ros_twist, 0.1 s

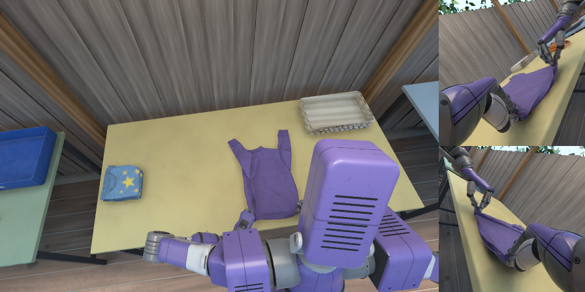R 271 -117 817, 29 24 -93, 69 62 38, 0, tips 14 41 124, 22 50 126, 2 50 125, -12 47 121. L 270 105 815, 38 -24 -90, -76 48 -44, 0, tips 15 -35 122, 21 -48 125, 5 -39 121, -13 -47 122. Base. Camera 37 216 1943, 49 0 -87, -11 -99 -6

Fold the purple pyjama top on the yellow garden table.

right_twist: {linear: {x: -0.004, y: 0.008, z: 0.014}, angular: {x: -0.21, y: 0.23, z: 0.49}}
right_gripper: {position: 0.000}
right_thumb: {thumb_x: 0.000, thumb_y: 0.000, thumb_z: 0.000}
right_index: {index_x: 0.000, index_y: 0.000, index_z: 0.000}
right_middle: {middle_x: 0.000, middle_y: 0.000, middle_z: 0.000}
right_ring: {ring_x: 0.000, ring_y: 0.000, ring_z: 0.000}
left_twist: {linear: {x: 0.000, y: -0.022, z: 0.008}, angular: {x: 0.00, y: 0.06, z: -0.11}}
left_gripper: {position: 0.000}
left_thumb: {thumb_x: 0.000, thumb_y: 0.000, thumb_z: 0.000}
left_index: {index_x: 0.000, index_y: 0.000, index_z: 0.000}
left_middle: {middle_x: 0.000, middle_y: 0.000, middle_z: 0.000}
left_ring: {ring_x: 0.000, ring_y: 0.000, ring_z: 0.000}
cmd_vel: {linear: {x: 0.000, y: 0.000}, angular: {z: 0.00}}
